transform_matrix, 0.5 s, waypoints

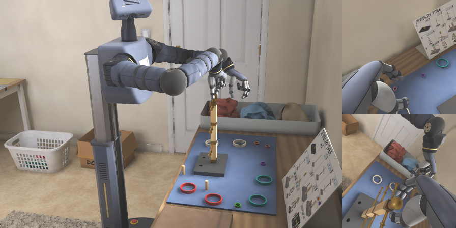R 435 -4 373, 0 -1 -100, 4 100 -1, 35, tips 15 22 125, 24 72 126, 6 72 126, -10 40 66, -21 39 59. L 530 185 311, -3 -29 -96, -100 9 0, 38, tips 15 -21 125, 24 -73 126, 6 -73 125, -10 -40 66, -22 -39 60. Base. Camera 654 -1616 892, -24 91 -35, 97 24 -4
right matrix: -0.999 0.041 0.001 0.435 0.041 0.999 -0.009 -0.004 -0.001 -0.009 -1.000 0.373; gripper: 0.035; thumb: 0.015 0.022 0.125; index: 0.024 0.072 0.126; middle: 0.006 0.072 0.126; ring: -0.010 0.040 0.066; little: -0.021 0.039 0.059
left matrix: -0.091 -0.996 -0.027 0.530 -0.951 0.095 -0.294 0.185 0.296 -0.001 -0.955 0.311; gripper: 0.038; thumb: 0.015 -0.021 0.125; index: 0.024 -0.073 0.126; middle: 0.006 -0.073 0.125; ring: -0.010 -0.040 0.066; little: -0.022 -0.039 0.060
base: 0.000 0.000 0.000

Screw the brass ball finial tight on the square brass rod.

right matrix: -0.561 -0.828 -0.003 0.435 -0.828 0.561 -0.003 -0.003 0.004 0.000 -1.000 0.373; gripper: 0.036; thumb: 0.014 0.021 0.125
left matrix: -0.091 -0.995 -0.027 0.530 -0.951 0.095 -0.295 0.186 0.296 -0.001 -0.955 0.311; thumb: 0.015 -0.020 0.125; index: 0.024 -0.074 0.126; little: -0.021 -0.039 0.060
